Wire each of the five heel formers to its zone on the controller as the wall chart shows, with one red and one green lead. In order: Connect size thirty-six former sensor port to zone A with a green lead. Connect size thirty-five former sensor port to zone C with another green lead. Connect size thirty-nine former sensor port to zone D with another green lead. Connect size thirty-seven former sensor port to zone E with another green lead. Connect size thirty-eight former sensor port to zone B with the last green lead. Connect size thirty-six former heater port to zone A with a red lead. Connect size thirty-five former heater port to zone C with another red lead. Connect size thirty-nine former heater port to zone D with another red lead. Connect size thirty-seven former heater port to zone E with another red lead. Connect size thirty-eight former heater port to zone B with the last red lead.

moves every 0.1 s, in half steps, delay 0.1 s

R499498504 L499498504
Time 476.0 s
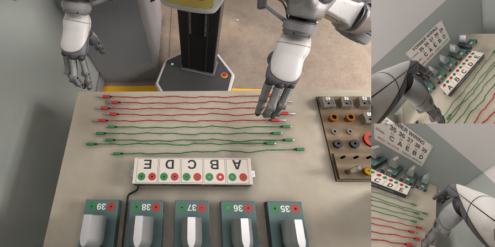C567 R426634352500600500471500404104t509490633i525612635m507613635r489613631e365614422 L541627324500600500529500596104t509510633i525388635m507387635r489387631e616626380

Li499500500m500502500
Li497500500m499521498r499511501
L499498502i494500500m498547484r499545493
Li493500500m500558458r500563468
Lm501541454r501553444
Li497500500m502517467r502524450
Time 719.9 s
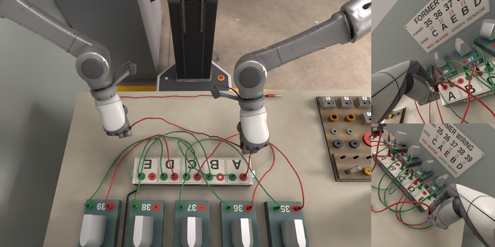C567 R445667314503600509523508403001t516538635i521562636m507548568r489546560e374569378 L529666296497600493480506598001t516462635i518439637m507451568r489453560e602590361

R526492439506494466500 L439492422491494537500t504476491i504523490e463540485
R526494439506494466500 L441492423491494537500e460544486
R525494441506496464500 L442492425491494537500e458546488
R524500445506496466500 L448504433492494535500e455550489
R522508452504496470500t505521492 L458518442493494531500e456554494
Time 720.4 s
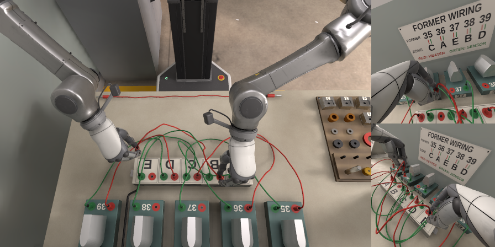C567 R452665298531594515531505405001t516538635i521562636m507548568r489546560e381568372 L513664276467594488473503596001t516462635i521438637m507451568r489453560e594597358

R517520455501496475500t505521492 L468538453495494526500
R516536459500496477500t506521492e566546459 L474554461494494521500
R513550470503498482500t506521492e537580471 L481564474496496515500
R506554485501498490500t506521492e517582484 L488562484497498510500t506476492i500524490
R503546497500500494500t506521492e504570493 L493554494496498505500t506476492
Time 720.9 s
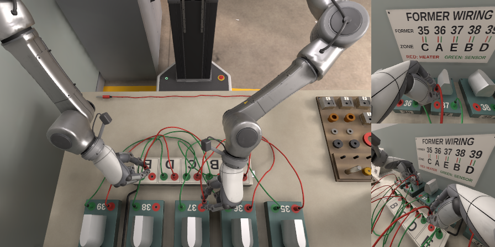C567 R458674285552583521535501407000t517539634i521562636m507548568r489546560e399576360 L502675262447583483469500595001t516462635i521438637m507451568r489453560e581614358

R501536504t507518494i500480492m500500499e498558499 L498544501t507476491e479530508
R500524506t507516495i499482493e500542500 L500530506t506479493i502521492e480526505
Rt505509497i499488496e502522501 Lt506486496i501515495
R501500502t505510497 L503502503t505488496i500514495
Rt505510497i502489497 Lt505488496
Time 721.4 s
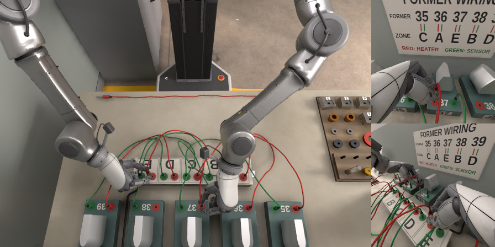C567 R458681285554582521535500406001t516538635i517562636m507548567r489546560e397583361 L502683261446582481468501595001t516461635i519437637m507451568r489453560e579619360

Rt505511497 Lt505488496
Rt505511497i501489496 Lt506487496i502513496
R501498504t505511497 Lt506486496
Rt505511497 Lt506487496
R503498505t505511497 Lt506487497
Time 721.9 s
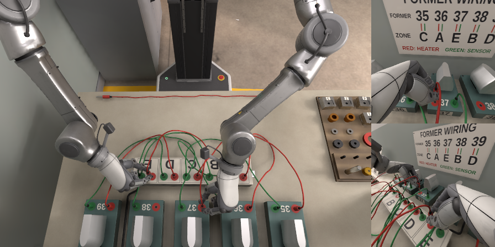C567 R458681285554582520535500406002t516537635i517562636m507548567r489546560e397584361 L502683261446582481468501595002t516462635i517438637m507451568r489453560e579619360

Rt505511497 Lt505487497
Rt505511497 Lt505487497
Rt505511497 Lt505487496
Rt505511497 L501498504t505487496
Rt505511497 L503498505t505488496
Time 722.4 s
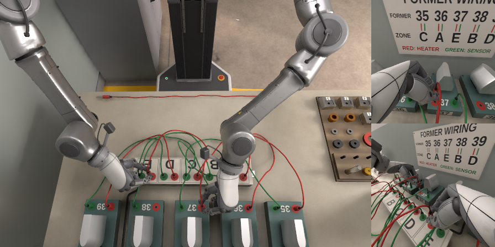C567 R458681285554582520535500406002t516537635i517562636m507548567r489546560e397584361 L502683261446582481468501595002t516462635i517437637m507451568r489453560e579620360

R501500502499500498500t505511497 L503500503t505488496
R501502502499500496500t505511497 L503502503t505488496
R501504504t505511497 L501506502t505488497
R501506504t505511497 L501508502t505488497
R501508502t505511497 L501510504
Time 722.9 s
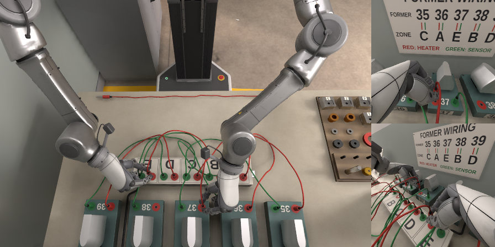C567 R458682285555581520535499406002t516537635i517562636m507548567r489546560e397586361 L502685261446582481468501595002t516462635i517437637m507451568r489453560e578621360

R501508502 L501510504
R501508504 L501510502
R501506502 L501508502
R501506502 L501508502
R501506504 L501506502
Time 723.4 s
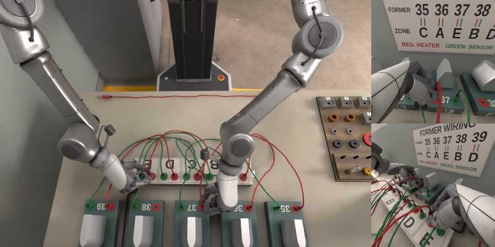C567 R458684285555581520535499406002t516537635i517562636m507548567r489546560e398588361 L502688261446582481468501595002t516462635i517437637m507451568r489453560e577623361

R501506504 L501506502
hold
R501500502
hold
hold
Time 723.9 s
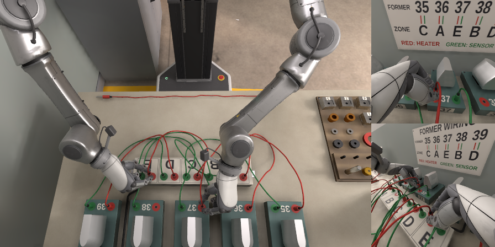C567 R458686285555581520535499406002t516537635i517562636m507548567r489546560e398589361 L502689261446582481468501595002t516462635i517437637m507451568r489453560e576624361

hold
R501498504t501511497 Lt501487496i502514495
R501496504t501509497i502491497m500500502r500500502 L501496504t501490497i502512496m500501502r500501502
R501494504t500503499i500498499m500500504r500499506 L501492504t500497498i501504498m500500502r500502506
R503490505t500497499i500504499m500497508r500498508 L501490502t500503499i500496499m500503508r500502506
R503486505t499496500i499505500m500499506r500499506 L499484502t499504499i499495499m500501507r500503508
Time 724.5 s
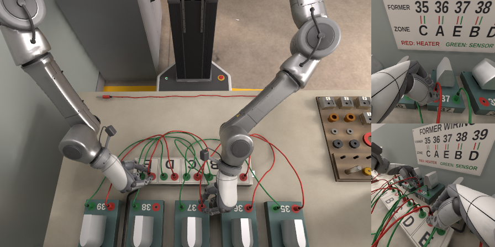C567 R458685285555581520535499406003t516537635i517563636m507548570r489545564e397588361 L502689261446582481468501595003t516463635i517437636m507452570r489455564e577623361

R503486505i499505500m500500504r500499505 L499484504i499494499r500501507
R503488505i499503500m500500502r500499504 L499486502i500497500m500500502r500501505
R503490505i500501500m500500502 L499490502i500499500m500500502
Rm500500502 L501492502m500500502
Rm500500502 Lm500500502
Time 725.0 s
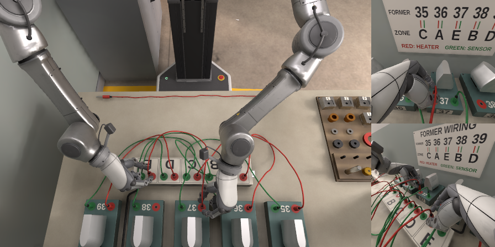C567 R458683286555581520535499406008t516533635i516568635m507547576r489544571e396586361 L501686261446582481468501595008t516467634i517432635m507453577r489457571e577622360

R501496502m500500502 Lm500500502
Rm500500502 Lm499500502
Rt501503500i500497500m500500502 Lt500499500i500501500
Rt501506500i500494500 Lt500496500i500505500
R501496502i500494500 L503498503
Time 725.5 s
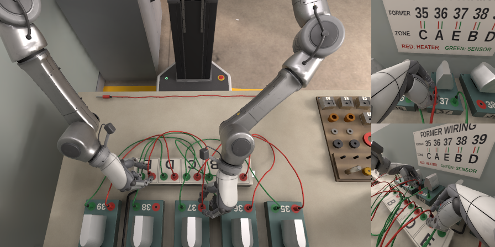C567 R459682286555581520535499406006t516535635i517567636m507547580r489544571e396586361 L501685261446582481468501595007t516466634i517432635m506453580r489457572e578621360

Rt501505500i501494500 Lt501496500i501505500
Rt501505500i501494500 Lt501496500i501505500
Rt501505500i501494500 Lt501496500i501505500
Rt500503499i500496499 Li500505500
R501500502t501507497i501492496m500500498r500500498 L499502502t500499499i500502499
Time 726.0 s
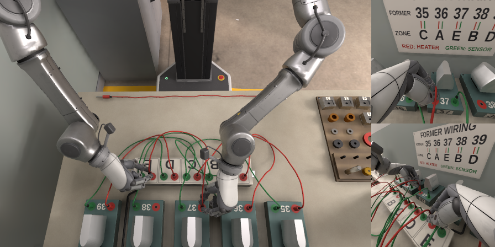C567 R459682285555581520535499406000t517540635i517560637m507547580r489544571e397586361 L502685261446582481468501595000t517461634i518440636m506453580r489457572e578621360

R502504501t501509496i502491495m500500496r500500497 L500504500t500495498i500506497m501500499r500499498
R502506501t502512497i502490496r500500497 L502506501t501493497i501506497m501500496r500500497
R501508502t501510498i501491498m500500497r500500497 L501508502t500493498i501506498r500500497
R501510504t501509498i501490498m500500497r500500497 L501510502t500493498i501507498m500500496r500500497
R501512504t501510497i502488496m500500497r500500497 L501510502t500492498i501508497m500500497r500500497
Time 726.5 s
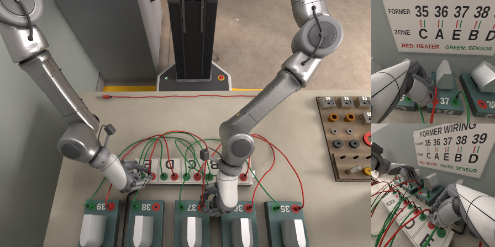C567 R459683285555581520535499406000t517541635i517560636m507547576r489544567e397587361 L502687261446582481468501595000t517460634i518441635m507453576r489457568e577623361

R501510502t501512497i502487496m500500497r500500497 L501510502t501490497i502510496m500500497r500500497
R503512503t501514496i502486495m500500497r500501497 L501512502t501489497i502511496m500500497r500500497
R503514505t501515495i502485494m500500497r500501497 L501514502t501488496m500500497r500499497
R503516505t502516494i503484494m500500497 L499514502t501490497m500500497r500499497
R503520503t502516494m500501497r500501498 L499518502t500495498i500506498m500499497r500499498
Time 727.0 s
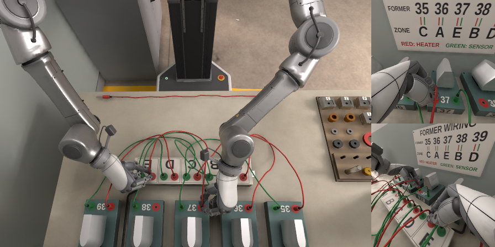C567 R458685285555581520535499406000t517541635i517559636m507547571r489544563e398589361 L502688261446582481468501595000t517460634i518441635m507453572r489456564e576624361

R503522503t502516495 L500520500t500495499m500499500r500499500
R503520503t501516495r500501499 L502518501
R503518503t502516495m500501499r500501499 L501516502
R503518503t502516495 L501516502t500494498i501506498m500501502r500500502
R503520503t502516495 L501518502
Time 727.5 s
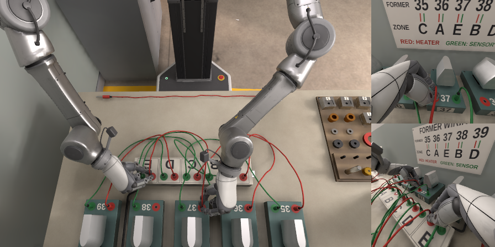C567 R458687285556581520535499406000t517541635i518559636m507548568r489546561e399591361 L502691261446582481468501595000t517460634i518441635m507452571r489455563e574626362

Rt502516495
Rt502516495
Rt502516495
Rt502516495
Rt502516495 Lt500495499
R503516503t501510496i501490496m500499503r500499502 L499514502t500497499i500503499m500500502r500501502e493498496
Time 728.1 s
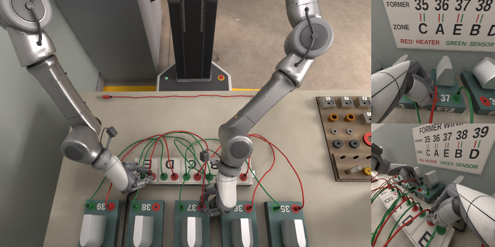C567 R458687285556581520535499406000t517541635i518559636m507549568r489546560e400592361 L502691261446582480468501595000t517460634i518441635m507453573r489455565e574626362

R503512503t499500498i499501498m500498508r500498506 L499512502t499503500i499496500m500500505r500501504
R503508503500500500500t499493499i498508499m500499508r500498507 L499508502t499506500i499492500m499500505r500501506
R503504503t499492500i499509500r500499506 L501504502t499507501i499491501m499500505r500501505
R501498504t499492500i499510500m500500502r500499506 L501498502t499506501i499492501r500501504
R499488504t499494500i499504500m500500502 L503484505m500500502
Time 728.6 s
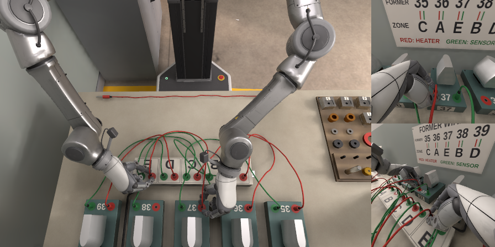C567 R459688285556581520535499406008t516534634i517567635m507547576r489544569e399591361 L502692261446582481468501595008t516467634i517433636m506453580r489457572e575625361

R489464503m500500502 L513464512498502501500t500501500i500499500r500500501
R477444502t500498501m500500503 L526444518t500499500i500501500r500500499
R469438512498502506500t500500501i500499500m499500503e472454511 L533436528502502494500
R468442526498502514500t500502500m499500503 L538440540504502487500
R467450543495504524500t500503500m500500501 L540446555505504476500e554428495
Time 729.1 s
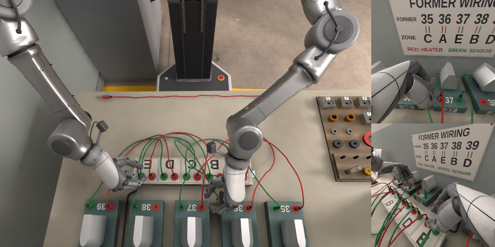C567 R452675287552584518534500406011t515531635i516568635m506547580r489543572e390579365 L509679266450584482469502595008t516467634i517432636m507453580r489457571e588616361

R472458554495506532500 L541450568506506466500
R475462566494506536500 L542454577507508462500
R475468572496506536500 L543456581509508463500
R473472573496506536500 L548464585509506463500e532430503
R472478575496506536500 L550472587509506463500e526436503
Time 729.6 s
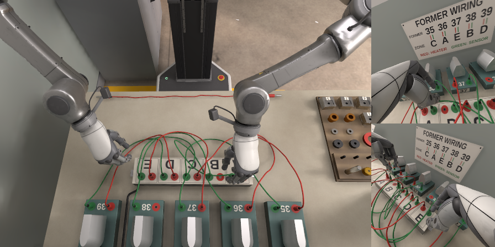C567 R444667301526596511528504404008t516533634i516568635m507547581r489543572e377569375 L520668285475596487475507596008t516467634i517432636m507453580r489457571e599600361

R472488575496506536500 L548484585509508463500e518450503
R473498573496506536500 L545494582509508463500e508462500
R476508570496506536500 L545504582509506461500
R473516571498506537500 L547512584509506461500
R473520573496506536500 L548520587509506463500
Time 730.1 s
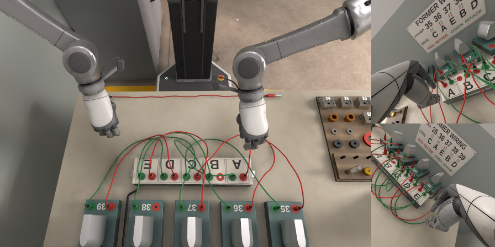C567 R434666322491599505519506402008t516533634i516568635m507547581r489543572e370563383 L536666310512599493484508598008t516467634i517432636m507453580r489457571e606587364

R470526577495506538500 L549526591509506463500e498500499
R469528579495508538500e512530481 L551528592507506460500e493502496
R469530579495508538500e504554485 L551528592507506460500e489510495
R469532580498506537500e509564482 L548530593509506463500e491518493
R470532577498506537500e512570481 L549528591509506463500e485524494
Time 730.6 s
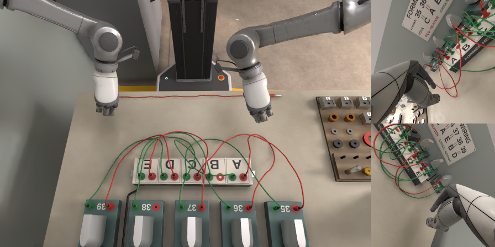C567 R424672343458591501510506401008t516533634i516568635m507547580r489543572e370573381 L550672334543590497493507599008t516467634i517432636m507453580r489457571e606589364

R473534571495508538500e524576474 L548530587507506460500e480530490
R475534564495508538500 L542532577507506462500e470540489
R479538558496506536500 L538538569506504464500e472546490
R478544554496506534500 L536544564507504469500e457534483
R476554554498506529500 L535552560505504474500e445520476
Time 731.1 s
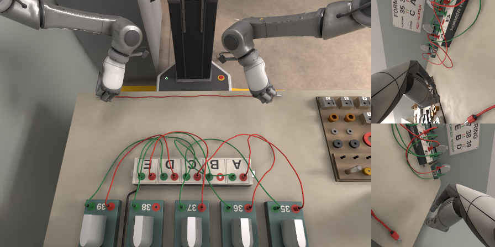C567 R416680359431573500502502400008t516533634i516568635m507547581r489543572e378592374 L563681354569572498500503600008t516467634i517432636m507453580r489457571e600598361

R476562555500504523500 L533556557504502478500e431516472
R478562548499504518500e531570494 L527556549503502482500e434522477
R483556537498504516500e553544476 L522552540502502484500e442528483
R490548528498502514500e567524461 L516546530504502487500e455528491
R494538519499502512500e564516466 L514538523503500488500e464528496
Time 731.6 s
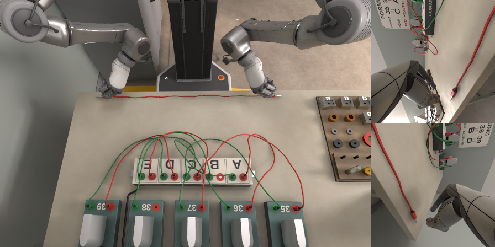C567 R410694370421561501498500400008t516533634i516568635m507547581r489543572e386606371 L570694366580560497503501600008t516467634i517432636m507453580r489457571e587604357

R497520510e537508481 L509522513e480516498
hold
hold
hold
hold
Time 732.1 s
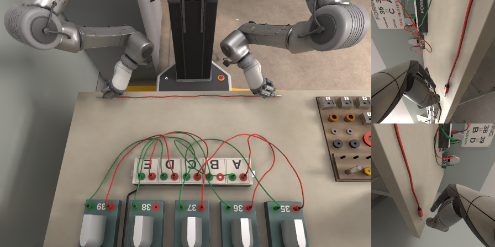C567 R409698371418558502498500400008t516533634i516568635m507547581r489543572e394608367 L571698368582557498502500600008t516467634i517432636m507453580r489457571e582608356

hold
L502500501
R500500500
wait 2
R501498502
hold
R501506502 L500508500
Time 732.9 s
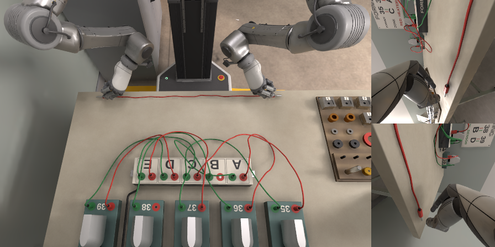C567 R409698371418558502498500400008t516533634i516568635m507547581r489543572e394608367 L571698367582557498502500600008t516467634i517432636m507453580r489457571e582608356

R499522502499498502500 L496524499
R500532500 L496532501500502500500
R500532500 L498534501
R499526502e511514499 L499528502
R501520502 L501522502
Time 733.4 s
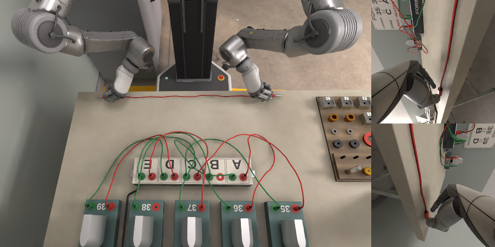C567 R409704371418557501498500400008t516533634i516568635m507547581r489543572e396613367 L571705367582557498503500600008t516467634i517432636m507453580r489457571e580613358

R501514502 L501516502
hold
hold
hold
Rt500501500i500499500 L501506502t500499500i500502500
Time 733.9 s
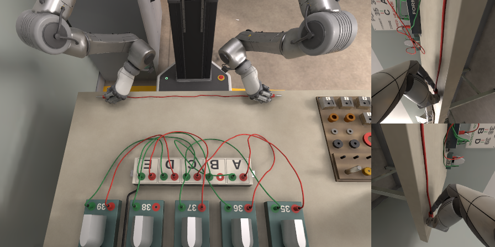C567 R409707371418557501499500400008t516534634i516568635m507547580r489543572e397615367 L571707367582557497503500600008t516466634i516432636m507453580r489457571e580615358

R501504504t501505500i501496500 L501506504t501496500i501505500e494500498
hold
Rt501506500i501495500 Lt501495500i501507500
Rt501507500i501494500 Lt501494500i501508499
R499502502i501494500 L501504502t501493500i501510499
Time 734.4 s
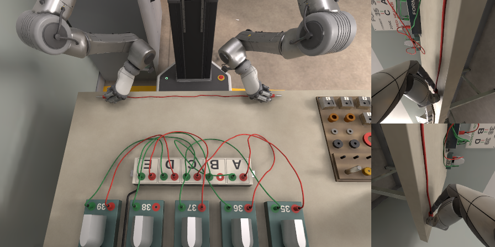C567 R409707371418557501499500400005t516535635i517566636m507547581r489543572e398615367 L571707367582557497503500600006t516465635i516433637m507453580r489457571e579615358

R503490503t502509499i501492499 L499492504t501492499i501511498
R506474502t501507499i500496499 L495476503t502491499
R508462500t501508497i501492497m500500499r500500499 L491462502t501492498i501508498
R510460503500500500500t501510497i502490497m500500496r500500497e505470489 L491460504t501488496i502512496m500500497r500499498e495472490
R505474504t501508497i502491497e510478488 L494474505t502484494i503516494r500500497e490478491
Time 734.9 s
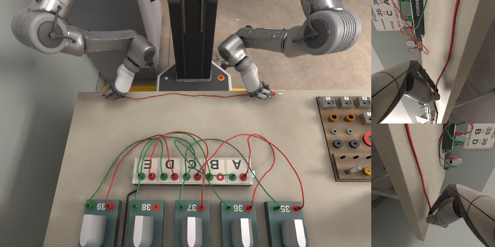C567 R411700371418557501499500400001t516538635i517564636m507547579r489543570e397610366 L569701367582558497503500600001t516463636i517437637m507453580r489457571e579610356

Rt501508498m500500496r500500497 L499492502t502485495m500500496r500500497
Rt501508498m500500497r500500497 Lt502485495m500500497r500500497
R502498501t501509498m500500497r500500497 Lt501485495m500500497r500500497
R502494499t501511497i501491497m500500497r500501498 L500496500t502482494i503518494m500500497r500500497
R508478486496504493500t501513496i501489497m500500497r500501497 L493478490502500507500t503477492i504523491m500500497r500500497
